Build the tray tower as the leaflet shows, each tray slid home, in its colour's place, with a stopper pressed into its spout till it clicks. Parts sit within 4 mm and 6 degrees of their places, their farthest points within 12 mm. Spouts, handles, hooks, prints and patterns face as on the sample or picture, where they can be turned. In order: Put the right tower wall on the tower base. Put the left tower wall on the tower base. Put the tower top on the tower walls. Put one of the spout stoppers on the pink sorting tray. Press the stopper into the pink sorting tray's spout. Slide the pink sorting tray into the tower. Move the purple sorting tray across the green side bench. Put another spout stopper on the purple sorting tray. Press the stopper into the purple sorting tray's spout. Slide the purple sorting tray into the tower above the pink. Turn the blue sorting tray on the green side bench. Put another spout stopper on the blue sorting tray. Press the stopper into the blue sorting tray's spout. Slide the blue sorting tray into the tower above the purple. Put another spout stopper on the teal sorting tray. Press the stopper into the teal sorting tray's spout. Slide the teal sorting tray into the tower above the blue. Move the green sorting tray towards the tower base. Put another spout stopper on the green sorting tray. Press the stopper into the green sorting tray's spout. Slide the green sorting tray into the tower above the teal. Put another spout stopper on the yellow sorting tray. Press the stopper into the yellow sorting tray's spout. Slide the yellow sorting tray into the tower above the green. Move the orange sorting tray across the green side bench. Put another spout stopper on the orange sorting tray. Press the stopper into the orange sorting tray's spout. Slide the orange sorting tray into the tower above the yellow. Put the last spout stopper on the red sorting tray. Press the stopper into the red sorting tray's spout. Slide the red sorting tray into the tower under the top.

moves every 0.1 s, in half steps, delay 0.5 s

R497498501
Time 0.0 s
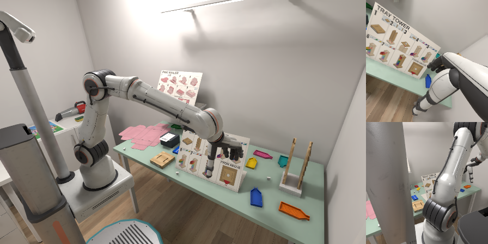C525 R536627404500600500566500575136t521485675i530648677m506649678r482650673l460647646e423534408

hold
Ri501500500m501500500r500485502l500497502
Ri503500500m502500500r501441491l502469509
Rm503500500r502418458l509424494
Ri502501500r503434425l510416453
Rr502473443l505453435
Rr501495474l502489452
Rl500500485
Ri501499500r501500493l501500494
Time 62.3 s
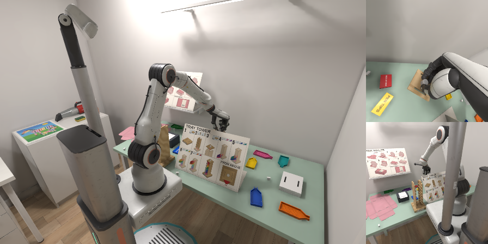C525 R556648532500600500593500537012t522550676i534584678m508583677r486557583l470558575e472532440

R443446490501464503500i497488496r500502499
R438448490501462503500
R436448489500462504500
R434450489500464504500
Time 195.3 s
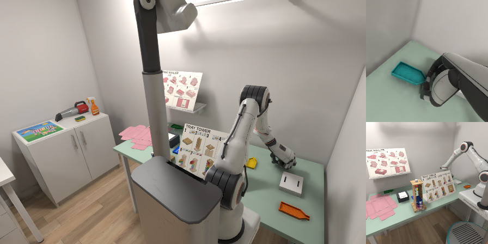C525 R648688471510598514582500443001t525549653i526583656m509561600r486557589l470556580e568556414

R448406489499494502500m500502498r499501497l500501498
R444410488500496500500
R434414489m500502498r499502498l500501499
R427418488499498502500
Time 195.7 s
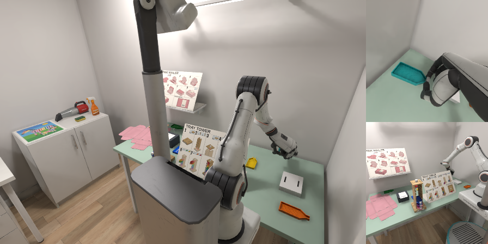C525 R644664470510598516585500447001t524549654i526583656m509561593r486558583l470558575e558541401

R421424486
R415430485499500502500
R410436486499502502500
R408444485499504502500
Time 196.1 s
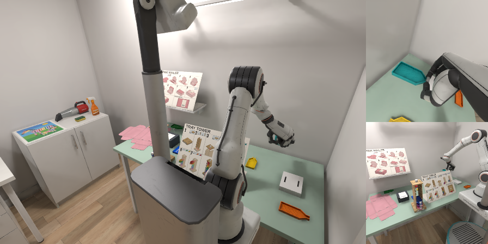C525 R634646468510598516587500451002t524549654i525583656m509563590r486559580l469559573e550534392

R405450486499506502500
R402456486501508503500
R400460487501510503500
R398466486499510502500
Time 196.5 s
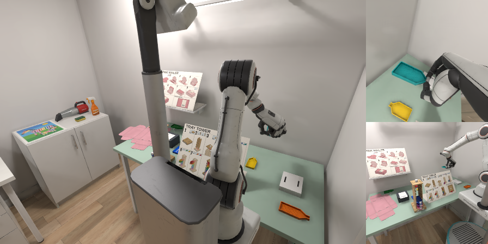C525 R614628465510598517587499451002t524549654i525583656m509564589r485560579l469559572e537527377

R396472485498512503500
R394478485498514503500
R393482487499514502500
R393486487501514503500
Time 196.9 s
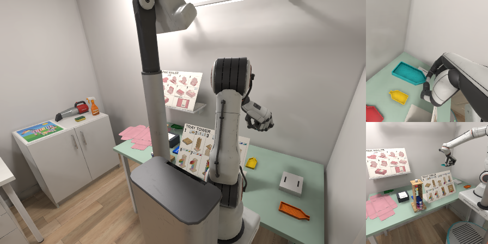C525 R593617462511598517585500447002t524549654i525583656m509564589r485560579l469559572e531525368

R393490487501514503500
R395494486501514503500
R393500487498514503500
R393504487498516503500
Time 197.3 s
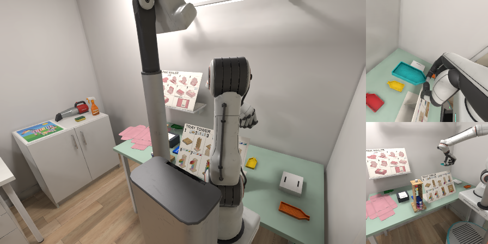C525 R570611459513598515579499439002t524549654i525583656m509564589r485560579l469559572e529525365

R390508488501514503500
R391508486501514503500
R391512486501512503500
R393516487501512503500
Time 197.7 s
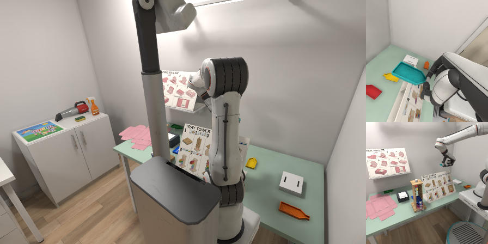C525 R547609456515598515572500431002t524549654i525583656m509564589r485560579l469559572e527525367

R393520487499510502500
R394524488499508502500
R395526491501506503500
R395528491501504503500
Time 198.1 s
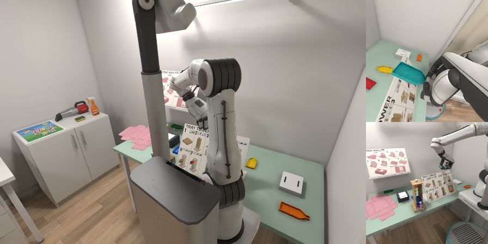C525 R523610453517598513564500423002t524549654i525583656m509564589r485560579l469559572e523526374

R396530489501502503500
R398534490
R398536490
R399540491502496504500
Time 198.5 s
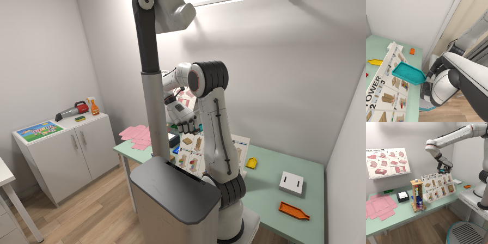C525 R499615451518598512558499419002t524549654i525583656m509564589r485560579l469559572e515529382

R401542492502494504500
R403544493501492503500
R402550498501490503500
R404552499501488503500
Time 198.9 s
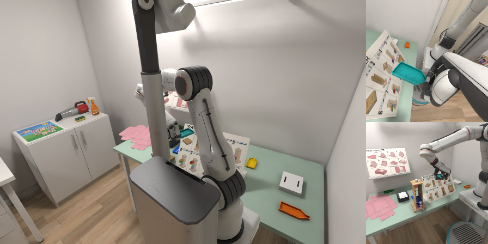C525 R476622449519598512557499418002t524549654i525583656m509564589r485560579l469559572e503535389

R407556501501486503500
R411560503502484504500
R415566511502482504500
R425568519503482502500
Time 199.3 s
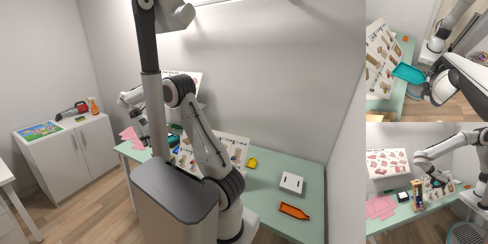C525 R454631447519597513561499421002t524549654i525583656m509564589r485560579l469559572e489543395

R447566533502484501500
R471554543501486503500
R496536545502488504500
R510520537502490504500
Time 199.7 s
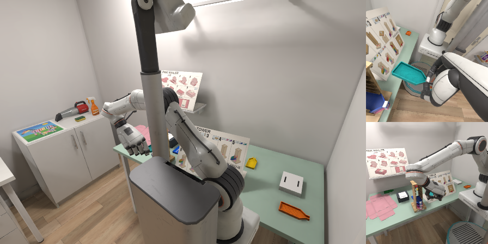C525 R434644448517597515569499427002t524549654i525583656m509564589r485560579l469559572e474557399

R511508521
hold
hold
hold
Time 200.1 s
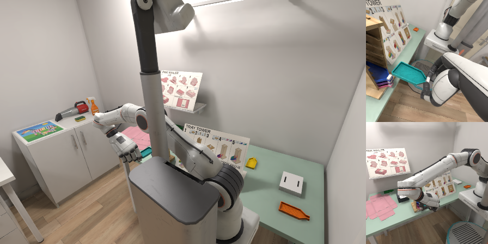C525 R424657455516597516576498435002t524549654i525583656m509564589r485560579l469559572e467570404

hold
hold
R504500500
hold
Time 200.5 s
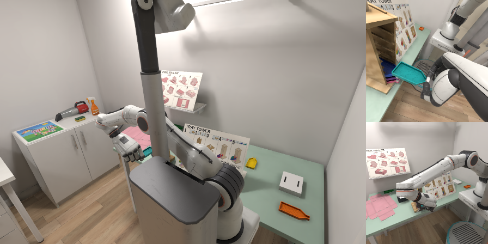C525 R425659459514597517578500437002t524549654i525583656m509564589r485560579l469559572e467570405

R504500500
hold
hold
hold
hold
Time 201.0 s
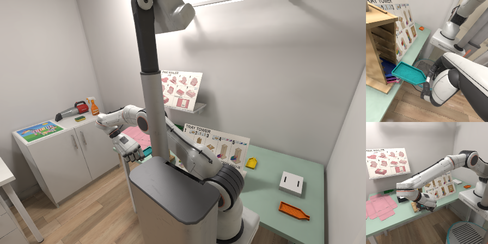C525 R425659460514597518578500437002t524549654i525583656m509564589r485560579l469559572e467570405

hold
R506502509497502501500
R513504517494504501500
R517504522496502500500
R516500520
R517498515500500500500
R514498511
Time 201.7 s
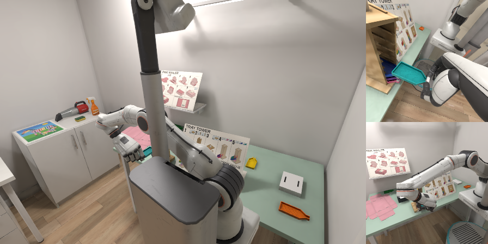C525 R425659460514597517578500437002t524549654i525583656m509564589r485560579l469559572e467570405

R511500512
R510500511
hold
R504498500
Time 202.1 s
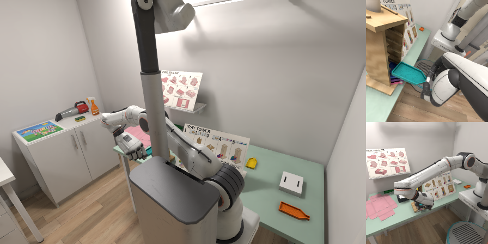C525 R428660464515598514577498436002t524549654i525583656m509564589r485560579l469559572e468573408

hold
hold
R515500514
R527500529499502502500
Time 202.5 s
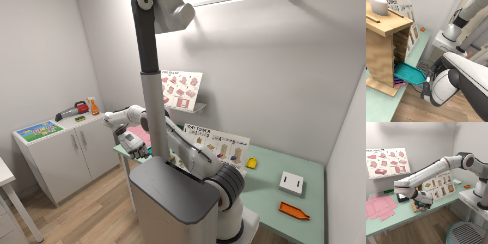C525 R430660467515598514577498436002t524549654i525583656m509564589r485560579l469559572e469573410

R536502541
R538502545
R533502537
R527500529
R520498522
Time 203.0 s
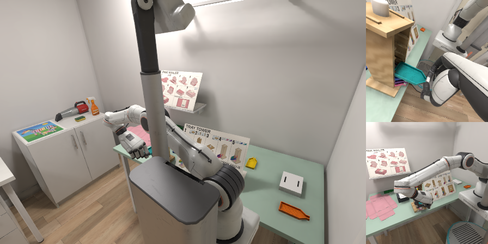C525 R432660469515598515577498436002t524549654i525583656m509564589r485560579l469559572e470573411

R517500515t502510496i502490495
R509500508t501503499i501496499
R505500503t500499500i500501500
R503500499t500498500
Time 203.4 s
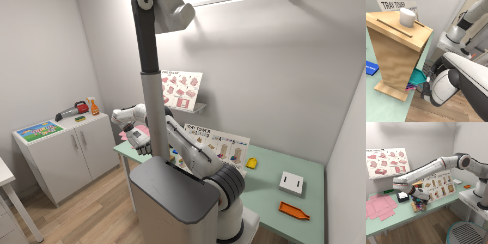C525 R439661478514598513576498435002t524549654i525583656m509564589r485560579l469559572e473575415

Rt500498500i500502500
Rt500498500i500502500
Rt500495500i499506500m500499503r500499502l500499502
Rt500496500m500499508r501496504l500500504
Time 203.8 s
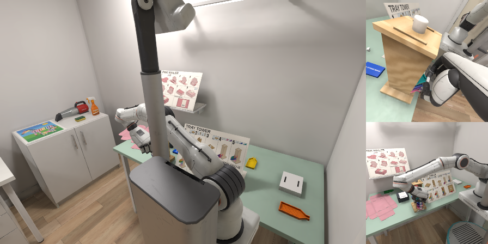C525 R442661481514598514576498435003t525549654i526583657m509564589r485560579l469559572e474576417

Rt500498500m500499508r500498508l501499505
R502498497m499500509r500499506l502497508
Rm499500508r500500504l501497506
Rm500500503r500500503l501498504
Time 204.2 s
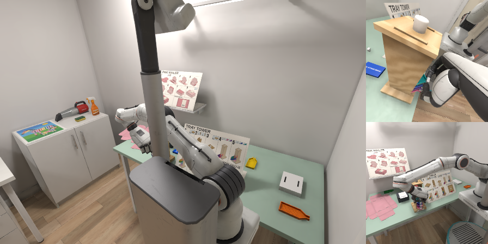C525 R442661481514598514576498436007t524546654i525586657m509564589r485560579l469559572e474576417

Rm500500503r500500503l500500502
Rm500500503r500500503l501500502
Rr500500503
R498498492r500500503
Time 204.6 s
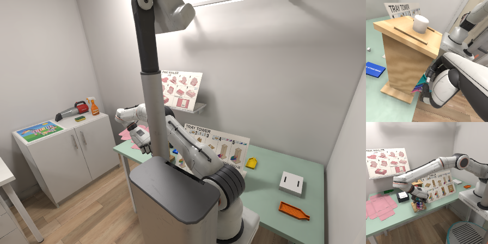C525 R442661481514598514576498436012t524543654i524591657m509562599r486557587l469557579e474576417

R488496481
R480496471t500504500i501494499
R475494461500498500500
R479496454499494502500t500504500i500495500
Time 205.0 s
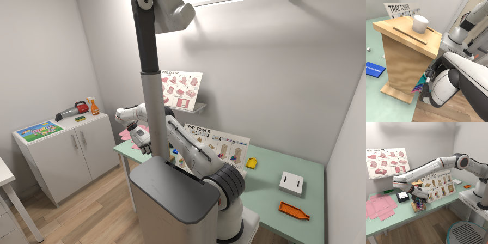C525 R442661481514598514576498436012t524543654i524591657m509562604r486557591l470556584e474576416

R488498448495488504500
R499502452494484506500t500502500
R508502465495486504500t501501499i501496498m500500499r500500499
R511502479496492502500t500499500i500499499m500500501r500501500
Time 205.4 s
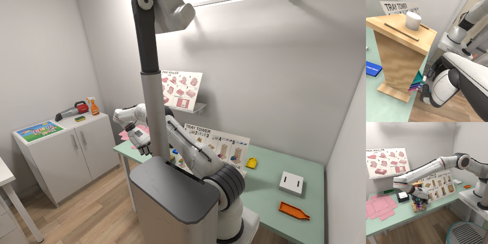C525 R439661477514598514577498436008t524545654i525588657m509562605r486557594l470556584e472574414

Rt500501500i500497499m500501500
Rt500506498i501493498m500500496r500501497l500500497
Rt500502500i500499500m500501500r500499500l500499500
Rt500499501i500503501m500500502r500499501l500500501
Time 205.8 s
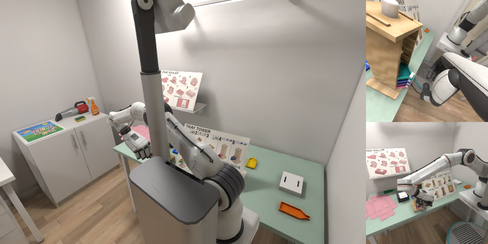C525 R436661466510599513582499443004t524548654i525586657m509562605r486557594l470556584e473565407

B500502500
B499508500
B498518500
Ri499500500 B497527500
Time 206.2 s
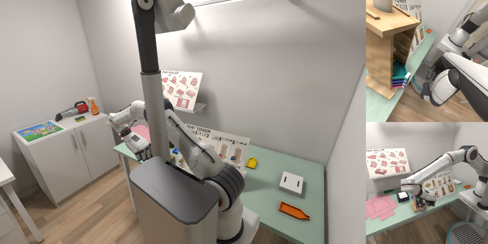C525 R437661465509599512584499445000t525552653i526580655m509562602r486558592l470556583e474564407

B496535500
B495542500
B494550500
B494556500
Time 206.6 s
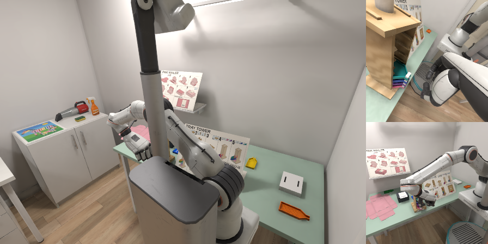C525 R435661466509599512584499445002t525549654i526584656m509562605r486557594l470556584e471564409

B493560500
B493563500
B492567500
B492567500
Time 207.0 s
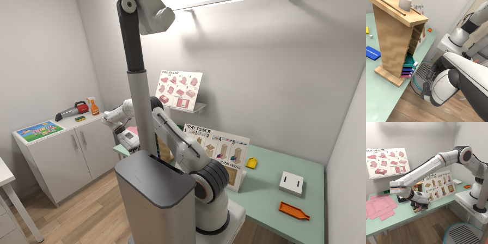C525 R421661475509599512584499445002t525549655i525584656m509562605r486557594l470556584e455564419

B492568500
B493566500
B493563500
R504498498 B493560500
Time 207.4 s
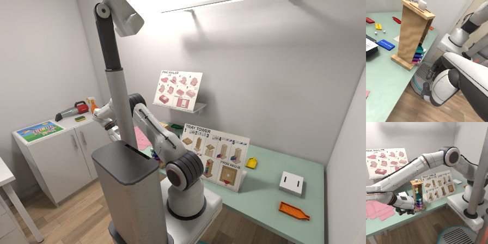C525 R398661491509599512584499445002t525549655i525584656m509562605r486557594l470556584e432564435

B493556500
B494550500
B495543500
B496535500
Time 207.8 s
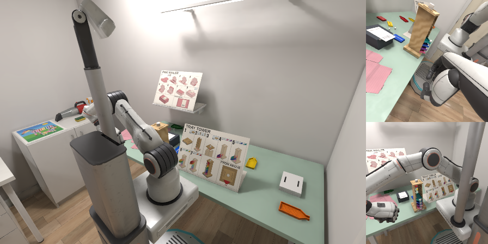C525 R376661506509599512584499445002t525549655i525584656m509562605r486557594l470556584e414564448

B497527500
B498518500
B499509500
hold
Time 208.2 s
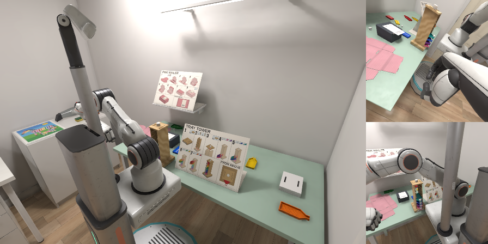C525 R356661520509599512584498445002t525549655i525584656m509562605r486557594l470556584e393564462

hold
hold
hold
R518504504497494501500
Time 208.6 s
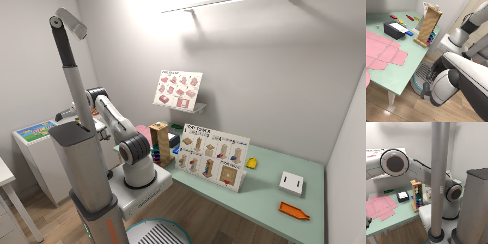C525 R345661527510599511584498445002t525549655i525584656m509562605r486557594l470556584e382564470

R539508510496486502500
R553512517492480505500
R559512518490474505500
R564512521490468505500
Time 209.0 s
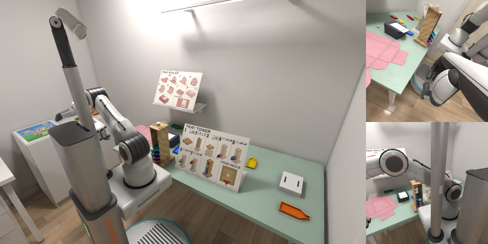C525 R345661527509599512584499445002t525549655i525584656m509562605r486557594l470556584e382564470

R570510525488466504500
R570510527486466503500
R566510530487468501500
R565508529488468500500
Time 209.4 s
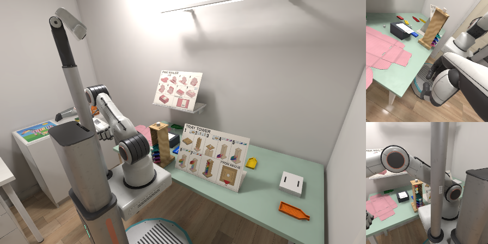C525 R353664530506600508590499456002t525549655i525584656m509562605r486557594l470556584e387558470

R565508529488466500500
R565508531488466500500
R564506533489468498500
R561506534488468497500
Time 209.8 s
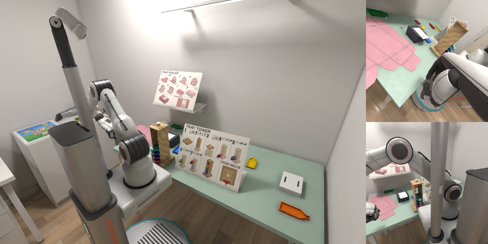C525 R368667535500600499598499480002t525549655i525584656m509562605r486557594l470556584e395553470

R560506535488466497500
R559506537489466495500
R558506536489466495500
R558506536490466494500
